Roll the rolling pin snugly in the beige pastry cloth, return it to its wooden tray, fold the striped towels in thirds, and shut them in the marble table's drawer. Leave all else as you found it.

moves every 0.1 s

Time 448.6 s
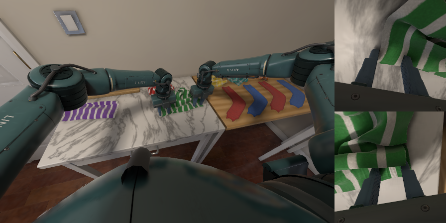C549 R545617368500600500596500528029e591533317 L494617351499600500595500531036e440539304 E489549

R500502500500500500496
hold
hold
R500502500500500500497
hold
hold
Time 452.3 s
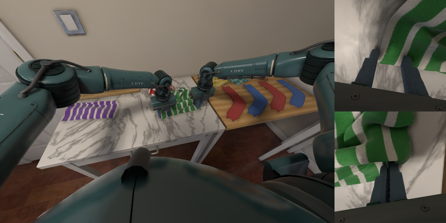C549 R544616361500600500596500527003e595531315 L494617345500600500595500530036e437537304 E489549

R500500483500502499500 L497503484500502500500
R499500483499502499500 L497503484499502500500
R499500483499502500500e505495496 L497503485499502501500
R499500483500502500500 L497503485
R499499483500502500500 L497503484500502500500
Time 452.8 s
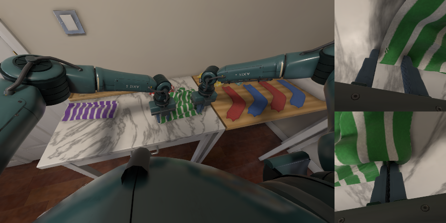C549 R543616352500600500597500524003e598529312 L493617338500600500596500527036e433534303 E489549

R499500483500502500500 L497503484
R499500483 L497503484499502500500
R499500483499502500500 L498503484
R499500483 L497503485499502500500
R500500484500502500500 L497502486
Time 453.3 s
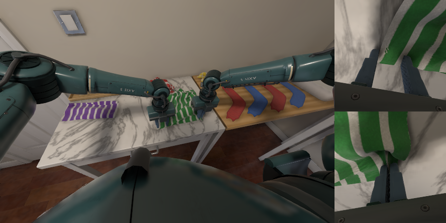C549 R543616343500600500598500521003e602529310 L492617330500600500597500524036e429532303 E489549

R500500490 L498500492
L499498499
L499495503
L499494504
L498496507
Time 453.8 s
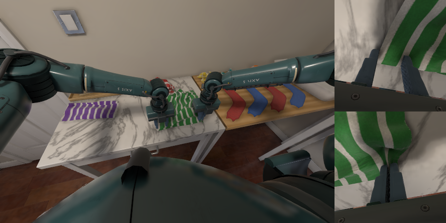C549 R543616341500600500598500520003e603528309 L491615329500600500597500523036e428531302 E489549

L497499510
L497500512
L498500511
L498500511
L498500511
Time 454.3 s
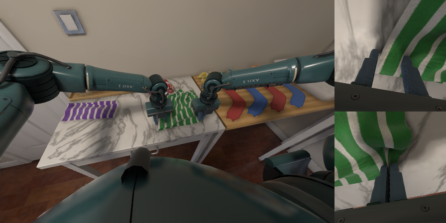C549 R543616341500600500598500520003e603529309 L490615334500600500597500523036e428533302 E489549

L499495507
L500489503
L500485500
L500486498
L501489494
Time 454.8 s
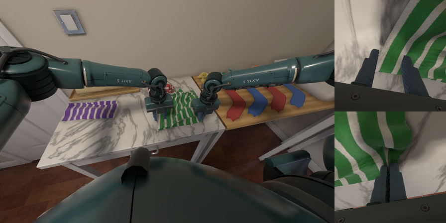C549 R543616341500600500598500520003e603529309 L490610337500600500597500523036e428530302 E489549

L502493488e500489499
L503494485e498489498
L503495485
L502497491
L501499497
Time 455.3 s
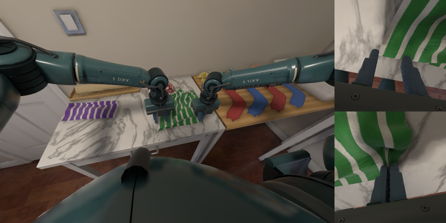C549 R543615341500600500598500520003e603528309 L491606330500600500597500524036e427526301 E489549

L500500500500501501500
hold
L500500500
L500501500
L502505503500504500500
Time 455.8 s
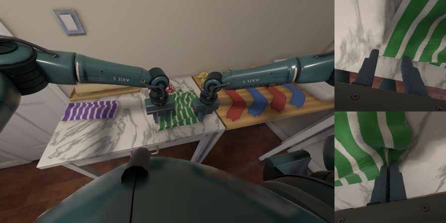C549 R543615341500600500598500520003e603528309 L491607330500600500597500523036e427526301 E489549

L504509505500507500500
L504511506500509500500
L504512506500510499500
L505512507500510499500
L504511506500508500500
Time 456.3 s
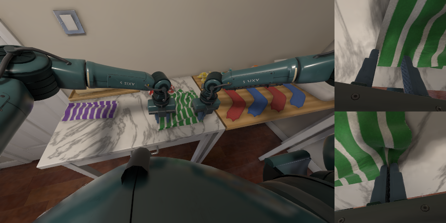C549 R543615341500600500598500520003e603528309 L493612333500600500600500507036e430531303 E489549

L502509504501505500500
L501508502
L501507500
L501507500
L500506500
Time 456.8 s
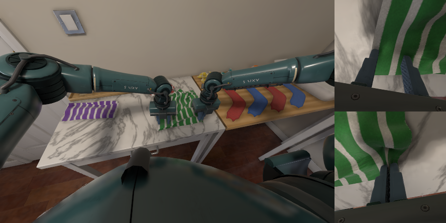C549 R543615341500600500598500520003e603529309 L494616334500600500600500502036e432534303 E489549

L500506500500500500497
L500504500
hold
hold
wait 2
L499503500500500500497
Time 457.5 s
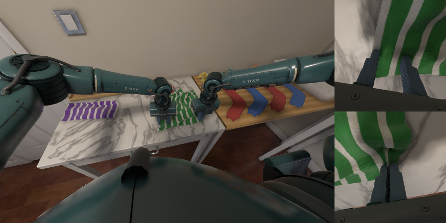C549 R543616341500600500598500520003e603529309 L494617335500600500600500502033e432534303 E489549

hold
hold
hold
L499503499499500500496
hold
hold
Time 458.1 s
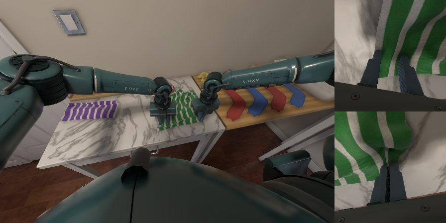C549 R543615341500600500598500520003e603529309 L494617335501600500600499502026e432534303 E489549

L500503499500500501500
L500503499500500501496
hold
hold
hold
L498503500500500500496
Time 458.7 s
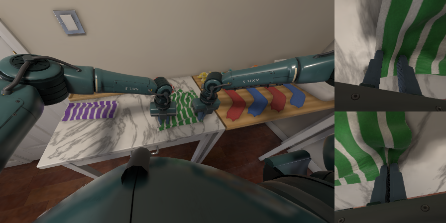C549 R543615341500600500598500520003e603529309 L494617335500600500600500502023e432534303 E489549

hold
hold
hold
L499503499499500501496
hold
